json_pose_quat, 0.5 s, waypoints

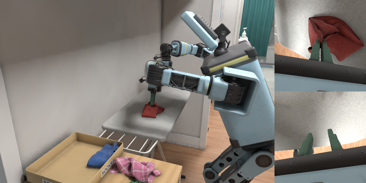R 461 -330 1032, -1 0 -100, 2 -100 0, 39. L 470 22 953, 1 37 -93, -2 -93 -37, 5. Base. Camera 155 1249 1466, 30 -90 -33, -95 -32 -1
{"right": {"position": [0.461, -0.330, 1.032], "rotation": [0.001, -1.000, -0.008, 0.004], "gripper": 0.039}, "left": {"position": [0.470, 0.022, 0.953], "rotation": [0.187, -0.982, 0.012, -0.001], "gripper": 0.005}, "base": [0.000, 0.000, 0.000]}

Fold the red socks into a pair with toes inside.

{"left": {"position": [0.467, -0.008, 0.932], "rotation": [0.244, -0.969, 0.036, -0.009], "gripper": 0.000}}
